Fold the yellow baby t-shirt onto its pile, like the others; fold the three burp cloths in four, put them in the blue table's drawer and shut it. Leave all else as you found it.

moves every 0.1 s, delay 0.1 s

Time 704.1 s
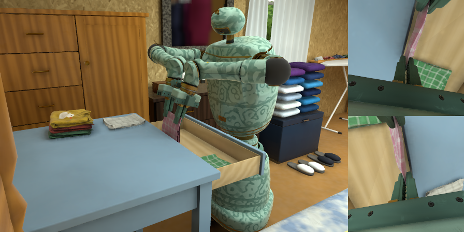C517 R489582516479595475418469453004e477520597 L501582493468594493582531548005e580527459

hold
R500500500
hold
L501500500
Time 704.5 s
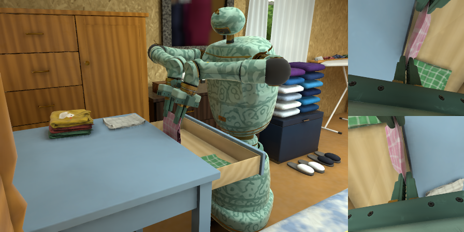C517 R489582516479595475418469452004e477520596 L501582493468594493582531548005e580527459

hold
hold
hold
hold
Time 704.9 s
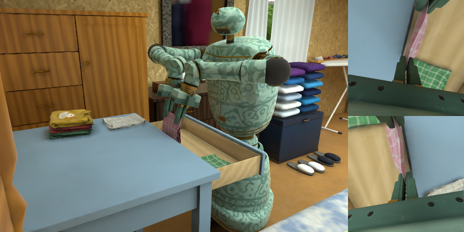C517 R489582516479595475418469452004e477520596 L501582493468594493582531548005e580527459

hold
hold
hold
hold
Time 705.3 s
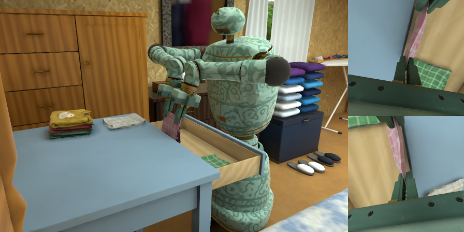C517 R489582516479595475418469452004e477520596 L501582493468594493582531548005e580527459

hold
hold
hold
hold
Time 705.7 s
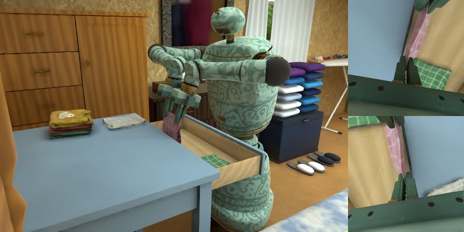C517 R489582516479595475418469452004e477520596 L501582493468594493582531548005e580527459

hold
hold
hold
hold
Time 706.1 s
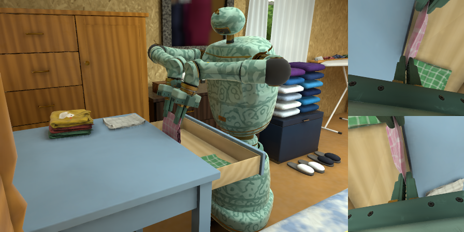C517 R489582516479595475418469452004e477520596 L501582493468594493582531548005e580527459

hold
hold
hold
hold
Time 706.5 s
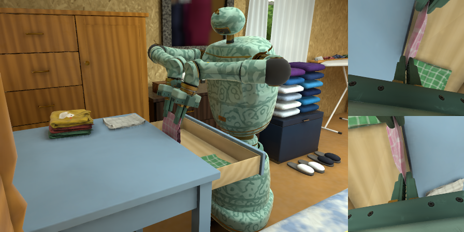C517 R489582516479595475418469452004e477520596 L501582493468594493582531548005e580527459

hold
hold
hold
hold
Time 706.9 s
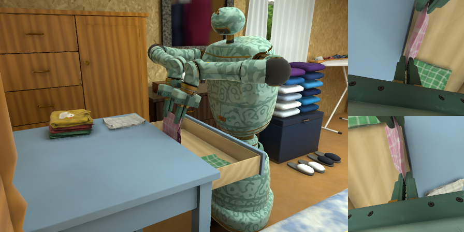C517 R489582516479595475418469452004e477520596 L501582493468594493582531548005e580527459

hold
hold
hold
hold
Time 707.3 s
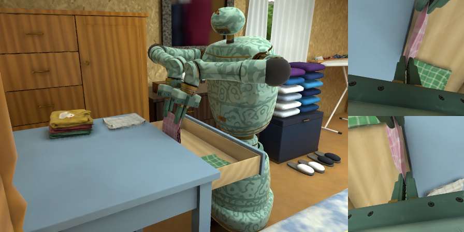C517 R489582516479595475418469452004e477520596 L501582493468594493582531548005e580527459

hold
hold
hold
hold
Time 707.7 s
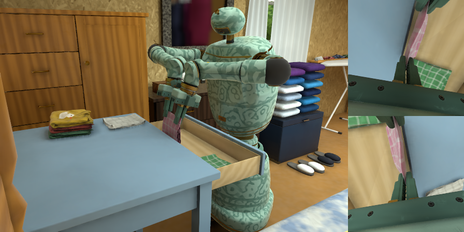C517 R489582516479595475418469452004e477520596 L501582493468594493582531548005e580527459

hold
R502503501 L502503502
R504507502 L505507503500501499500
R507512504 L508512504
R509515506 L510515506
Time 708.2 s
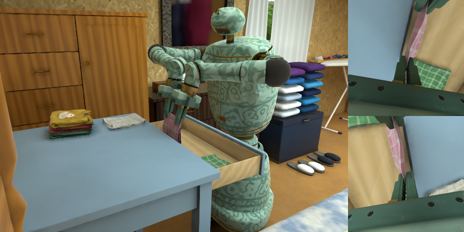C517 R490585516479595476417469453004e477522596 L503584494468595494583531547005e581529458

R511516507 L513516508
R513515508 L514515508
R515514509501500500500 L515514508
R516513509 L516514509
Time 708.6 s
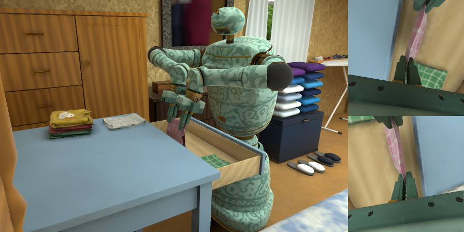C517 R494591519479595475418469452004e476524596 L508591497468595494583531547005e583532458

R515513509 L515514509501500499500e504503499
R514514509501500499500 L515514508
R514515509 L514514508501500498500
R514515509501500498500 L515515508501500498500
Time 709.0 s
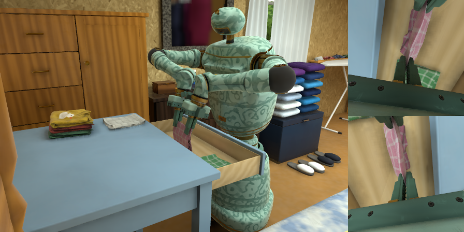C517 R500597523479595477417470452004e477526595 L514597500469595495583530547005e585534457

R514515509 L515515508501500498500
R514515508501500498500 L515515508
R515515509502500498500 L515515508501500498500
R515515509502500497500 L515516508502500496500
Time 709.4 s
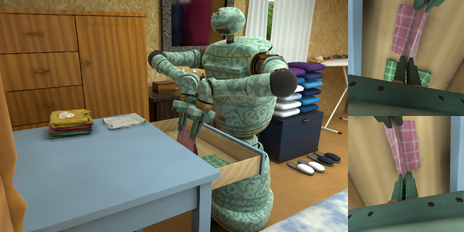C517 R506604526482596478417473452004e477530594 L520604504471596496583528548005e586538457

R514515509502500496500 L514515508502500496500
R514516509503500496500 L515515508502500496500
R514515509503500496500 L515515508502500495500
R515515509503500495500 L515516508503500495500
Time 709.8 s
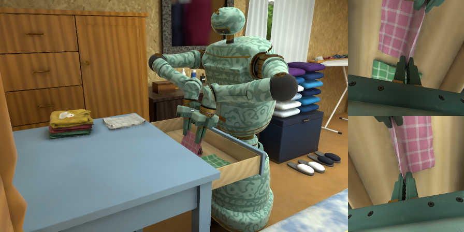C517 R512611529486597481416479451004e478534593 L525610507476597499585521548005e587541457

R514514509503500494500 L514515508503500494500
R512512508503500494500 L513512507503500494500
R509510506503500495500 L510509505502500495500
R507507504502500497500 L508507504502500497500
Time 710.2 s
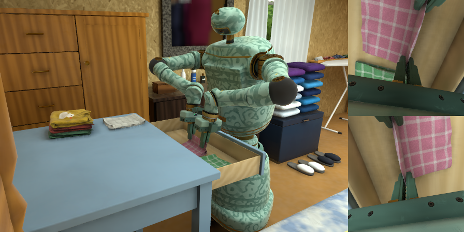C517 R518616533494599485414487450004e478539593 L531616510484599503586513549005e587543458

R504503503 L505504502501500498500
R502500502501500499500
hold
hold
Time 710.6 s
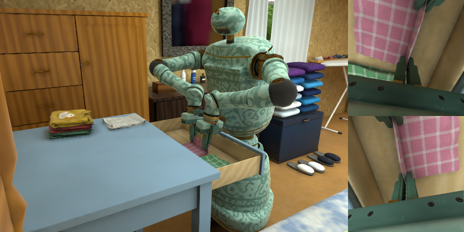C517 R519618533496599486414490450004e478540593 L532618511486599504586510549005e587544458

R503500502500500500517 L503499502500499499517
R506499505500500499520 L507499504501499499519
R511497507501500498500 L511497506501500498500
R513494508501500498500 L514494507501500498500
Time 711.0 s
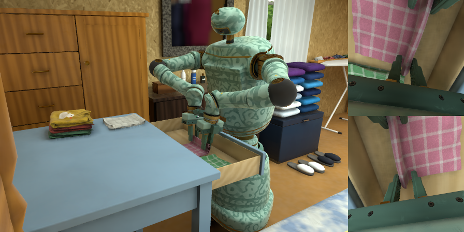C517 R520618534497599486414491450024e478540593 L533618512487599505586509550024e587544458

R512491507501500498500 L512490507501500498500
R508487505501500498500 L508487505501500498500
R504484502 L503484503
R501482501 L500482501
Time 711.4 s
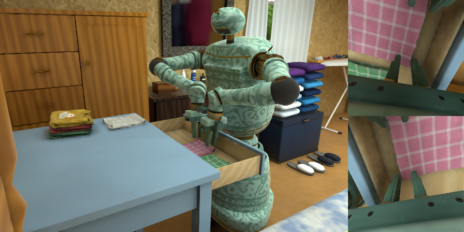C517 R525614537500599488414494450024e478537593 L538614514490599506586506550024e588542457

R500482500 L499482501
R499482500500500500497 L499482501500500500497
R498483500500500501500 L498483500
R497484500 L497484500499500501500
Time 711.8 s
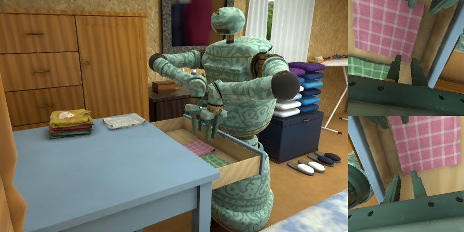C517 R525607537501599488414494450021e477532594 L538607515490599506586506550021e588538457

R496485499500500501500 L495485500
R495485499499500502500 L494485500499500501500
R493485499 L492485500499500501500
R491485499499500502497 L491485500499500502497
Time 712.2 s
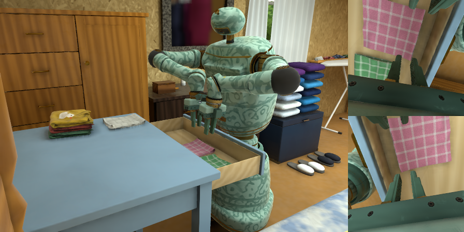C517 R523600537498599487414492450021e477525595 L536600514488599505586508550021e587533457

R489486499 L489485499
R489486498499500501500 L488486499499500502500
R488486498499500501500 L487486499
R486487498499500502500 L486487499499500502500
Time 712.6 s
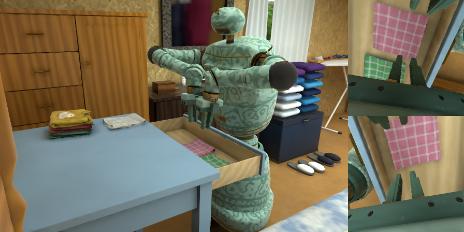C517 R518594536497599486414490450018e476522598 L531594514486599504586510550018e584529457

R485487498 L485487498
R485488498500500502500 L484488498499500501500
R484489498499500502500 L484489498499500501500
R485491498 L485491499499500502500
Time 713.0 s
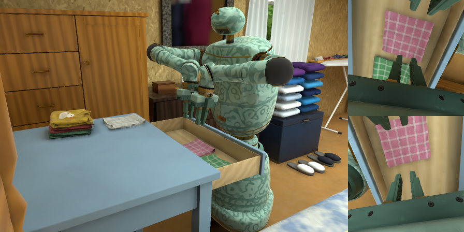C517 R512589535494599485414487450018e474519601 L524589513484599503586512550018e580526459

R489493498 L488493499
R492495499500500501500 L492495499
L496497500
R499499500
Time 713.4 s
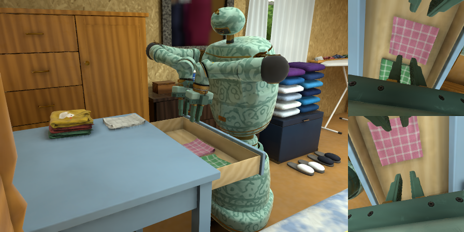C517 R507586534493598484414486450018e474518603 L520586513483599502586514550018e578525460

hold
hold
R494497502500500500497 L494497501500500501497
R485494503499500501500 L485494503
